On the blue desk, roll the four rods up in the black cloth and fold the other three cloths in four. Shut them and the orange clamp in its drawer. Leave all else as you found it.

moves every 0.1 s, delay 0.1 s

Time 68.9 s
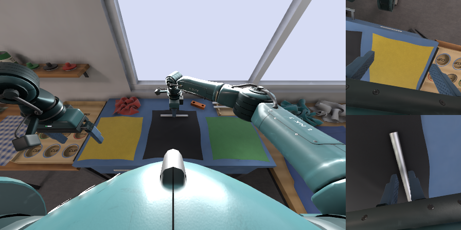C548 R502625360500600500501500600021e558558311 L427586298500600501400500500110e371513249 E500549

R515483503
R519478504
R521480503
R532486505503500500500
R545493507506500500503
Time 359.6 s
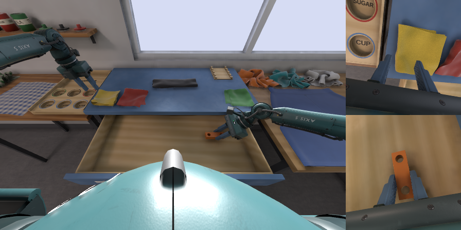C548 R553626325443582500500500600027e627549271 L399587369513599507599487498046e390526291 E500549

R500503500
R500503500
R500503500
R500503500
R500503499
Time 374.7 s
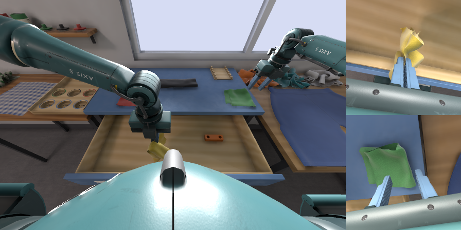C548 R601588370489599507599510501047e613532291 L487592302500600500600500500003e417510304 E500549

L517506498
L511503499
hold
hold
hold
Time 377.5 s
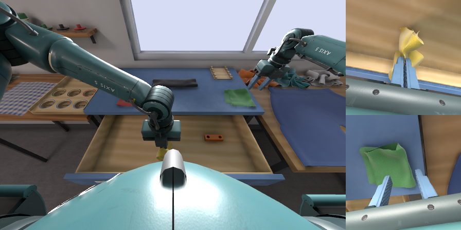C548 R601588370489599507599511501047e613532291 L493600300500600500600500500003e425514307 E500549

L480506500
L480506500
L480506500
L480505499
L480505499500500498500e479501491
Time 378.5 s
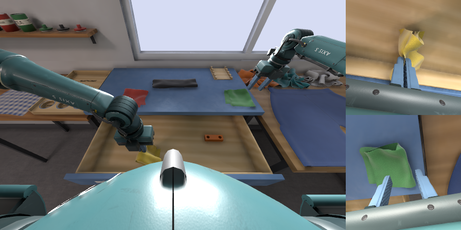C548 R601588370489599507599511501047e613532291 L471607300505600500600495500003e403518299 E500549

L481508499500500496500e471514481
L484509500500500494500e468521478
L485510500500500494500e467526476
L485511500500500494500e471524475
L484511500500500494500e474520473
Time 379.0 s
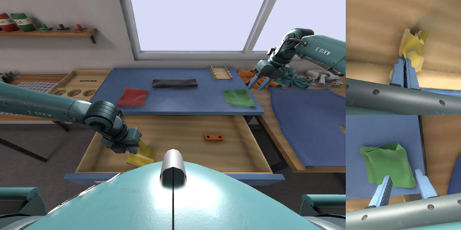C548 R601588370489599507599511501047e613532291 L462611299514599500599486500003e388526288 E500549

L485511500500500493500e476519471
L486512500500500493500e478519471
L487513500500500493500
L487514500500500493500
L488514500500499493500
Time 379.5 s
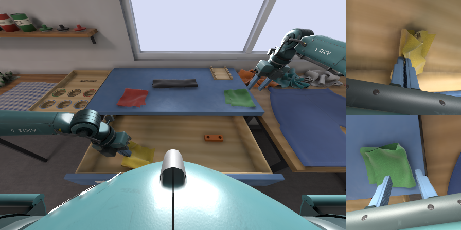C548 R601588370489599507599511501047e613532291 L454618299526597500597474500003e376536274 E500549

L488514500500499493500
L488513500500500493500e491512477
L488513500500500494500
L489511500500500495500
L490511500500500496500
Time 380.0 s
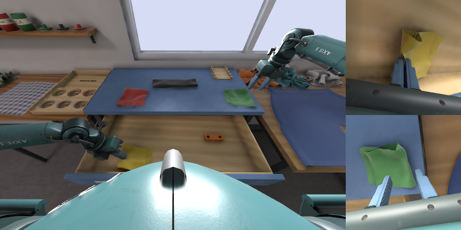C548 R601588370489599507599511501047e613532291 L448625299537593501593463500003e371541263 E500549

L490511500500500497500
L490510500500500498500
L491507500
hold
hold
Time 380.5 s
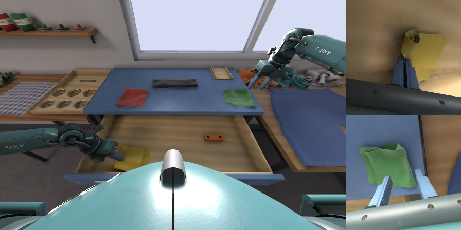C548 R601588370489599507599511501047e613532291 L443629299541591501591459500003e369542258 E500549

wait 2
R500501500 L501499500500500500508
R499503501500500500503 L503498500500500500519
R499504501 L505498500
R499503501 L505498500
R499503500
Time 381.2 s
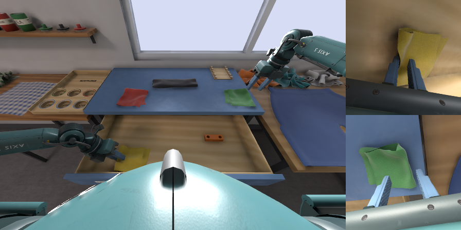C548 R601589370489599507599511501050e613533291 L444629299541591501591459500022e370542259 E500549

R499504501 L500499500
R499505501500499500500 L498495500
R499504501499497501500 L497490500
R500503500499496501500 L496487500
R500503500499496501500 L495487500
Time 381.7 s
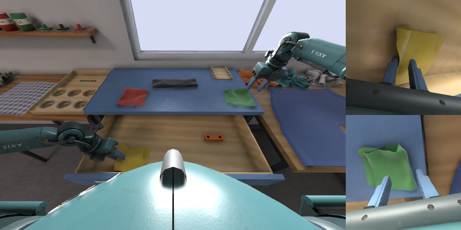C548 R600591370489599506599511503050e612534292 L444626299541591501591459500022e369541258 E500549

R500503500499496500500 L495487500
R500504501499497500500 L496485501
R499506501500498500500 L496476506499500504500
R499508500 L497466510499500509500
R499509500 L498460512500501511500
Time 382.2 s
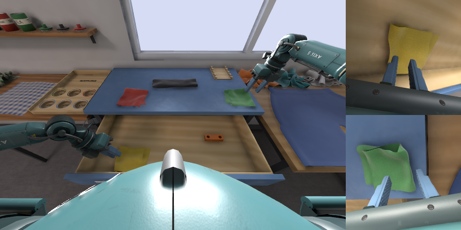C548 R600593371488599504599512509050e611535293 L441618300539592501592461500022e368540253 E500549

R499509501 L498462514500500511507
R499507501 L498469523500500509500e508485524
R499506501 L497476533500500507508
R500506500 L497480539501500505500
R499505500 L497482540501500505507
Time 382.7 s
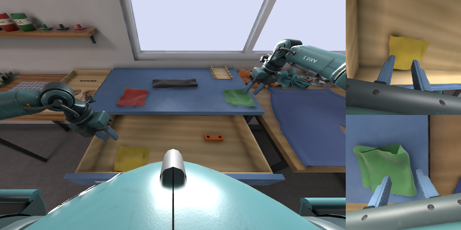C548 R599597371488599504599512509050e611536293 L440600310523597500597477500036e371533263 E500549

R500505500 L497482539502500505500
R499505501 L497481540502500505507
R499505501 L497481539501500505500e516487525
R499505501 L497482540501500505500e518486525
R500505500 L497488545e520490526
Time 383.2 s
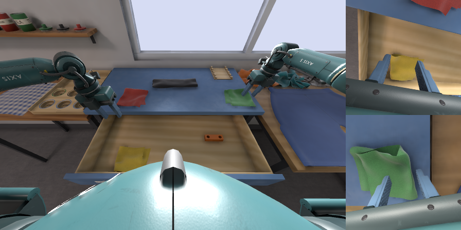C548 R599599371488599504599512509050e611537294 L439590331515599502599485500050e378528276 E500549

R500504500 L496496550e522497528
R500503500 L496500553e525499529
R500504500 L496501553
R500504499 L496501554
R500504500 L497501549
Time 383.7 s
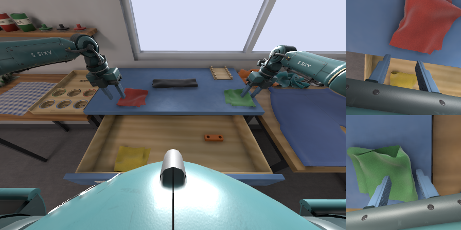C548 R599601371488599504599512509050e610538294 L437587356513599502599487500050e391525291 E500549

L498501531
L499500512
hold
hold
L501510501501503501500
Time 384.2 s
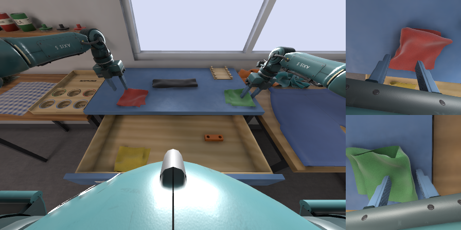C548 R599603371488599504599512509050e610539294 L436587370513599503599487500050e400527299 E500549

L503519502501506501500
L504523502501507500500
L503522502501507500500
L502520501
L502519500
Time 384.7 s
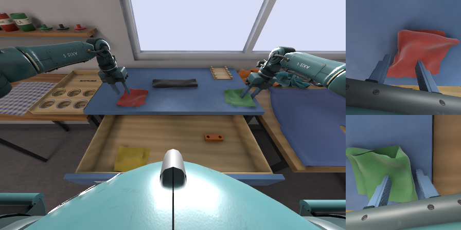C548 R599602371488599504599512509050e610539294 L437595371512599503599488490050e401531300 E500549

L502513500
L501508500
L500504500
hold
hold
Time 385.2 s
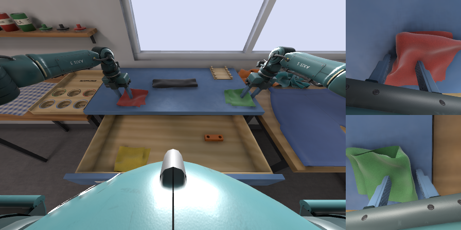C548 R599602371488599504599512509050e610539294 L438601371512599503599488489050e402534301 E500549

hold
R500501500 L500500500
R499503500 L501502500
R499504500 L501504500
R499505500 L501505500
R499506500
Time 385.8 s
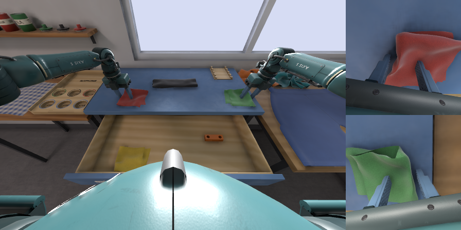C548 R599603371488599505599512509050e610539294 L438602371512599503599489489050e402534301 E500549

L501506500
R498506500499500501491 L502506500499500499492
R497506500 L504505500
R493505500499500502486 L506505500499501499484
R489505499 L509505499500501499500
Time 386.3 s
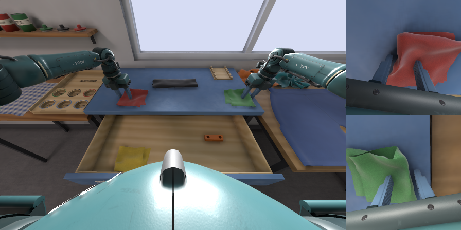C548 R599603371489599505599511509038e610539294 L438602371511599503599489490039e402534302 E500549

R490505500500499502491 L509504499500500499490
R491504500 L509504499
R490504500499500502490 L509504500500500498490
R490504500499500502500 L508504500
R491504500500500501491 L508504500500501498492
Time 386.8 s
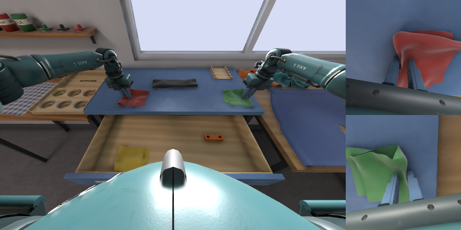C548 R596604371488599504599511509017e610539294 L440602371511599503599490490016e403534302 E500549

R492504500 L508504499
R495505499500500501495 L506504499499500499495
R495505499499500501495 L506504499499500500495
R496507499 L505505500
hold
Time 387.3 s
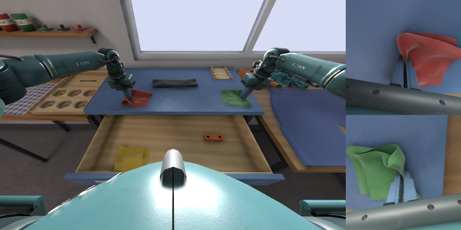C548 R593603371487599505599512509005e610539295 L443602371512599503599488489003e404534303 E500549

R499506500
hold
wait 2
R500503499 L500502500
R500499499 L500498500
R500493499 L500491500
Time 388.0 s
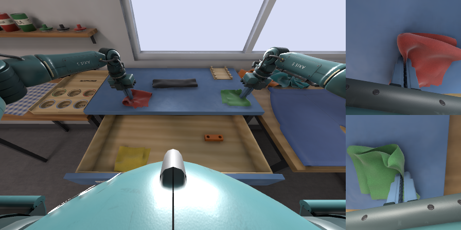C548 R593602371487599504599513509005e610539295 L444602370512599503599488489003e404534303 E500549

R500487499 L501484500
R500483499500500500490 L501480500
R500481500 L501480500
R499481500 L500480500
R499481500 L501480500
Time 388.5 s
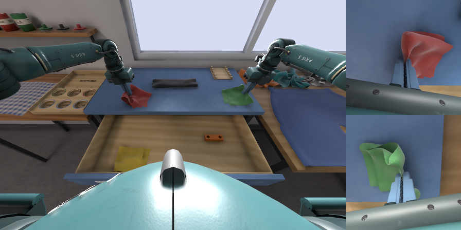C548 R593595370487599504599513509003e611536294 L444593370512599503599489489003e404531302 E500549

R499480500 L501481501
R499482500 L501482501
R499489500 L500489500
hold
R500500500 L500500500
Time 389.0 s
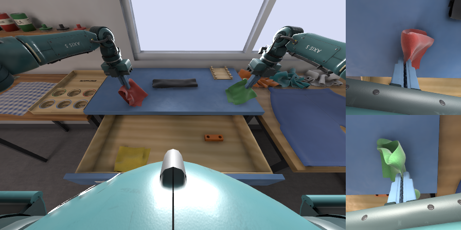C548 R592587370487599504599513509003e611532294 L444585370512599503599488489003e404527302 E500549

hold
hold
R500490499 L501490499
R500479498 L502479499
R500472497 L503473498
R500474496500500499500 L503474497500499500500
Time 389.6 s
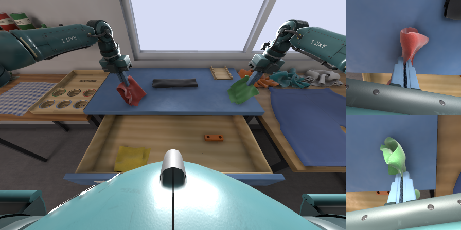C548 R592581370487599504599513509003e611531293 L445580370512599503599488489003e404525302 E500549

R501478494499502498500 L503477494499496502500
R502481490497504496500 L503480490498494504500
R503482488496505495500 L504482488497493505500
R503484486496505495500 L504484487498493505500
R504492476498504496500 L504491480499495504500
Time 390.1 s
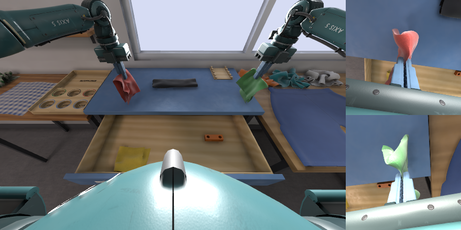C548 R593570366493600501600507503003e611526292 L447569365507600501600493497003e405519301 E500549

R505500464 L503499472e485492488
R506504458500500498500 L504503467499500501500
R506504457 L504503466499500502500
R505505458499500499500e522503466 L504503466
R506505458499500499500 L504503466500500502500
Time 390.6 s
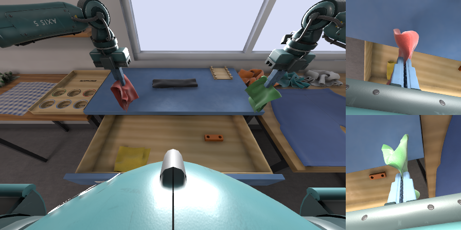C548 R596570347498600501600502501003e622526278 L449568350502600500600498501003e399516295 E500549

R505505458499500498500 L504503467
R505506458 L505504469500500501500
R503514461 L505507473
R502522464 L506511478
R500527465 L506513482
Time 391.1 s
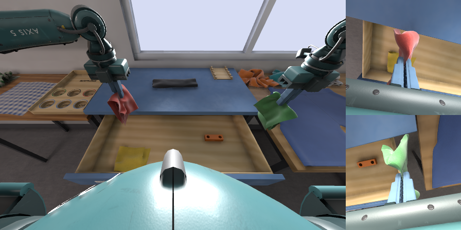C548 R598575326500600500600500500003e632530261 L451571335500600501600500501003e392515289 E500549

R500527465 L506514482
R500527465 L505513482
R500527465 L506514482
R499528465 L506513482e499500499
R500526467 L505512483
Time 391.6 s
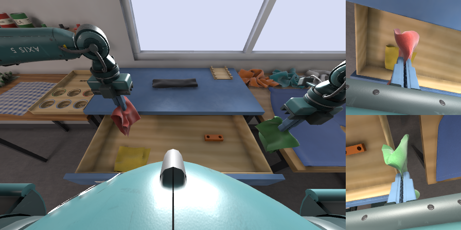C548 R598589307500600500600500500003e636537243 L455578325500600500600500501003e390518288 E500549

R500516479 L503508489
hold
R500500500500500499500
hold
hold
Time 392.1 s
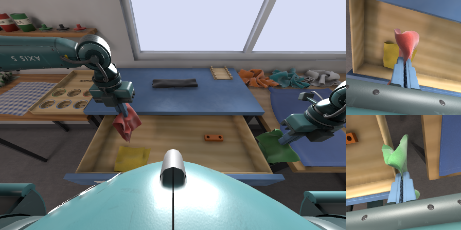C548 R598595300500600500600500500003e636539235 L456581322500600500600500501003e389518288 E500549

hold
hold
hold
hold
hold
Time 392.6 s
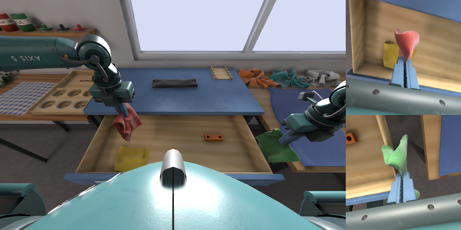C548 R598595300500600500600500500003e636539235 L456581322500600500600500501003e389518288 E500549

hold
R507504500
R514508501
R511513501500500501500
R504516501
R499518500
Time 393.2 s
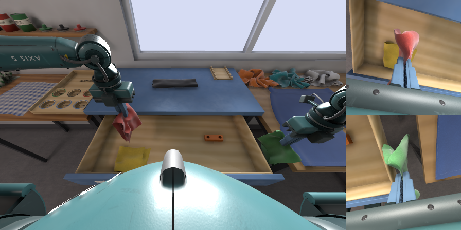C548 R602599300500600500600500500003e636540233 L456581322500600500600500501003e389518288 E500549

R497517500500500499500
R491512500500501497500
R484507500500500496500
R480505500500500494500
R479505500500500494500
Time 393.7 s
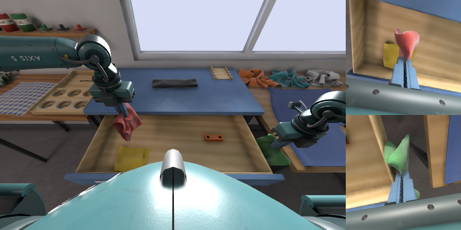C548 R598605300504600500600496500003e636539237 L456581322500600500600500501003e389518288 E500549

R478504500500500493500
R477503500500500492500
R476503500500500492500e494495538 Le500501500
R476503500500500492500
R480504501500500493500
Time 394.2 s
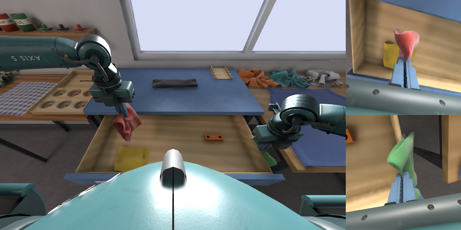C548 R586607300518598500598482500003e634538252 L456581322500600500600500501003e389518288 E500549

R484508500499500493500
R486510500500500494500
R486509500500500494500
R486509500500500494500
R486509501500500493500
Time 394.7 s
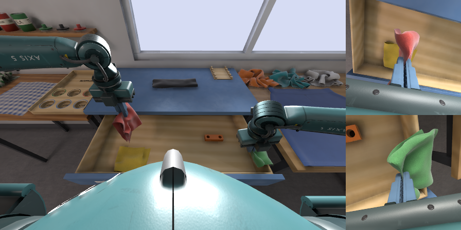C548 R577611300529596500596471500003e628537270 L456581322500600500600500501003e389518288 E500549

R487511500500500494500
R487513500500500494500
R488514500500500494500
R488513500500500494500
R488513500500500495500
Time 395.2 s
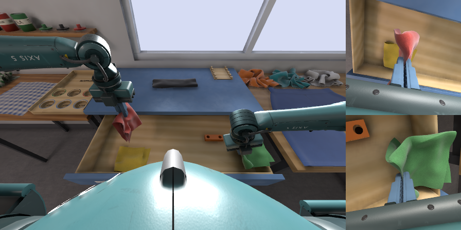C548 R571617300540592500592460500003e619540285 L456581322500600500600500501003e389518288 E500549

R488514500500500495500
R488515500500500495500
R487516500500500496500
R487516500500500497500
R487516500500500497500
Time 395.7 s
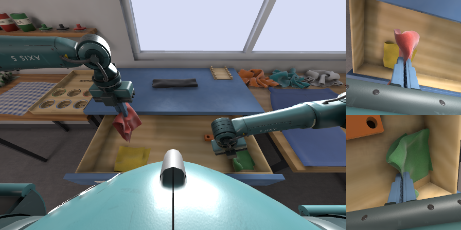C548 R564625300548588500588452500003e608546295 L456581322500600500600500501003e389518288 E500549

R486512500
R486508501
R486506500500500500500
R487505500
R492503500
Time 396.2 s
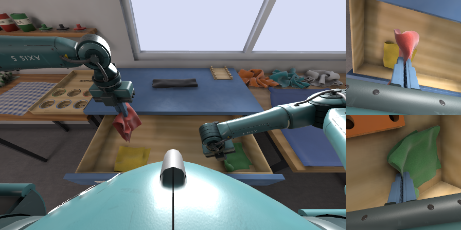C548 R557630300550587500587450500003e600552300 L456581322500600500600500501003e389518288 E500549

R497501500
hold
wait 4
R502500500500500500510
R504499500500500500519
R505498500
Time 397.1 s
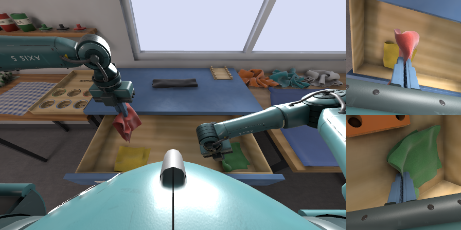C548 R556630300550587500587450500007e598553302 L456581322500600500600500501003e389518288 E500549

R504498500
R503498500
R501499500e500496501
R495499500
R489499500
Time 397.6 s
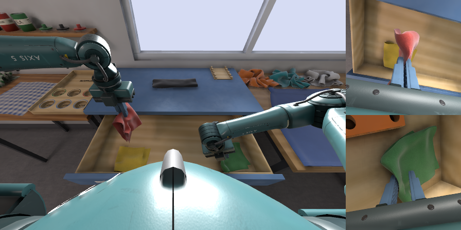C548 R557630300550587500587450500022e599552301 L456581322500600500600500501003e389518288 E500549

R486498500
R485498500
R486499500
R486497501499500501500 L501500500
R489485504499498505500 L505502497
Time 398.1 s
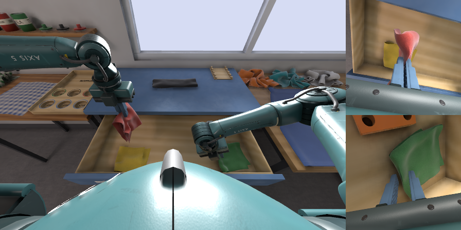C548 R551629300550587500587450500022e593553304 L456581322500600500600500501003e389518288 E500549

R492471508498495510500 L509505495
R493464509498494512500 L511506494
R494464511497494512506 L513506493
R498470516497490509500 L516506493
R502476522496487507513 L520506493
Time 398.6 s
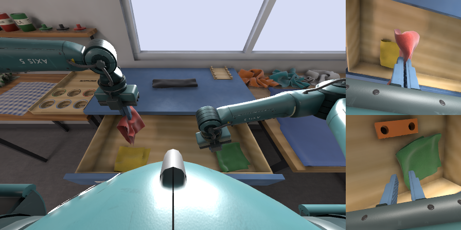C548 R546615304536593500593464508022e599545302 L460583319500600500600500501003e392518290 E500549

R504479526496485506500 L522506492
R504479526497484506506 L521506492
R504479526497484505500 L521506492e518495512
R504479526497484505506 L522506492
R505479526497484506500 L522506492
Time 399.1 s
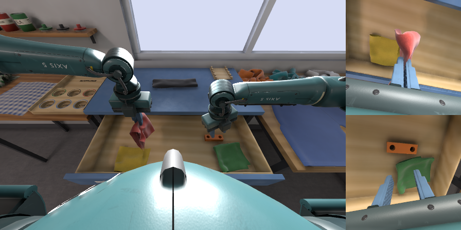C548 R548604317525597502591476535041e606537297 L471586316500600500600500501003e400518297 E500549

R505479525497484506507 L522506491
R504479526497484505500 L521505492
R504479526496484505506 L521505492
R505479526496484506500 L522506492
R504480525497484506504e499492500 L523506492
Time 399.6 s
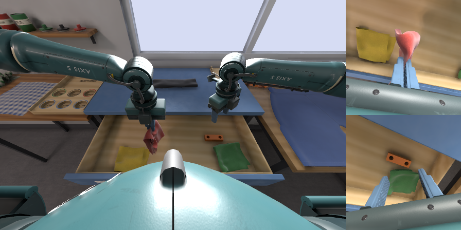C548 R550593330514599501579488560060e609533295 L483589311500600500600500501003e410517303 E500549

R498486524499483505500e494492504 L525506493
R493492523500483503504e490497508 L528506494
R491496522500482503500e489500509 L529506494
R490496522500482503504 L530506494
R490496522500482503500 L530506494
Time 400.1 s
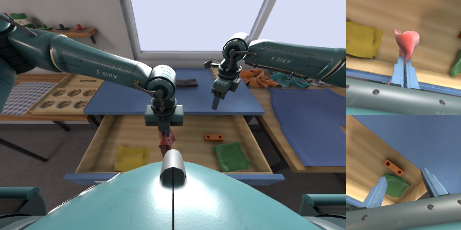C548 R548586343506600500558496582068e606531297 L496592308500600500600500501003e424518308 E500549

R490496522500482503505 L530506494
R490496522500482504500 L529506494
R490496522500482504504 L529506494
R490497522501482503500 L529506495
R490496522501482503504 L530506494501500500500
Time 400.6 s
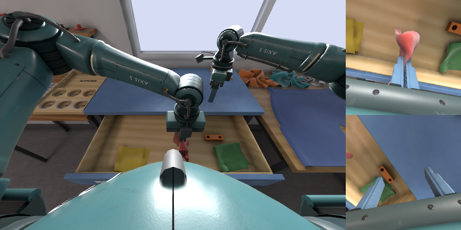C548 R543584354499600500529500596081e599531302 L512596305500600500600500501003e440521312 E500549

R490496522500482504500 L530506494
R490496521500483503500 L530506494
R488498518500489502500 L529506495
R486499515 L528507496
R486500514 L527507496
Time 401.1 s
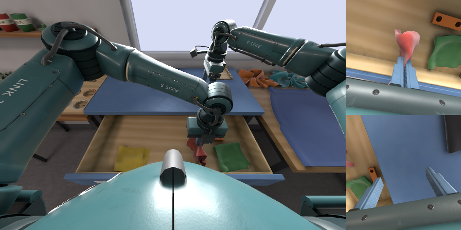C548 R537583365493600499500501600085e589532307 L527599302500600500600500501003e456524311 E500549

R486500513 L525507497
R491500508 L515504498
L506501499
hold
L500500500
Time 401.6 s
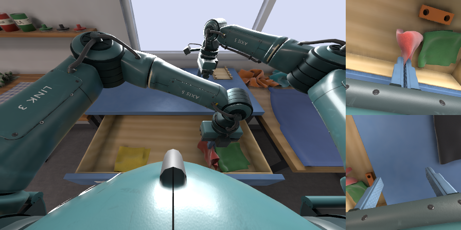C548 R532583370493600499500501600085e581532310 L537601300500600500600500501003e465527310 E500549

hold
hold
hold
hold
hold
